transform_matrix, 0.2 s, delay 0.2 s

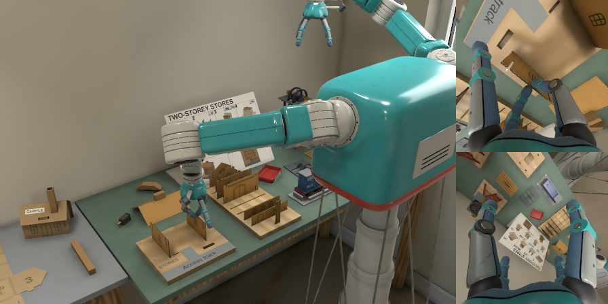R 446 -150 538, 0 0 -100, 0 100 0, 126, tips 0 -73 123, 72 0 123, 0 72 123, -72 0 123. L 391 413 90, 0 0 -100, 4 100 0, 4, tips 0 8 123, 84 0 118, 0 -9 123, -84 0 118. Base. Camera -606 1024 931, 71 -53 -47, -61 -79 -2
right matrix: -1.000 0.001 -0.002 0.446 0.001 1.000 0.000 -0.150 0.002 0.000 -1.000 0.538; gripper: 0.126; thumb: 0.000 -0.073 0.123; index: 0.072 0.000 0.123; middle: 0.000 0.072 0.123; ring: -0.072 0.000 0.123
left matrix: -0.999 0.036 -0.003 0.391 0.036 0.999 0.002 0.413 0.003 0.002 -1.000 0.090; gripper: 0.004; thumb: 0.000 0.008 0.123; index: 0.084 0.000 0.118; middle: 0.000 -0.009 0.123; ring: -0.084 0.000 0.118
base: 0.000 0.000 0.000

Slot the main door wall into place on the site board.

left matrix: -0.903 0.430 -0.003 0.409 0.430 0.903 0.002 0.349 0.003 0.001 -1.000 0.114; gripper: 0.022; thumb: 0.000 0.018 0.123; index: 0.094 0.000 0.111; middle: 0.000 -0.017 0.123; ring: -0.094 0.000 0.110
base: 0.000 0.000 -0.001
